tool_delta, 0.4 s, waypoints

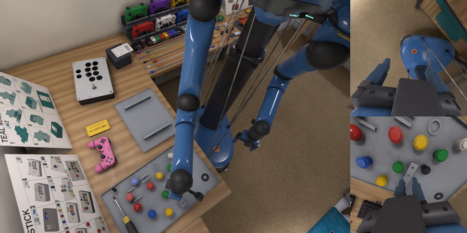R 74 882 115, 0 100 1, 27 -1 96, 21. L 477 1023 385, 0 100 0, -89 0 45, 94. Base. Camera 1734, 7 88 47, 100 -8 0

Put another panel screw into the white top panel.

R499499542501501504500 L500500500 B500500500
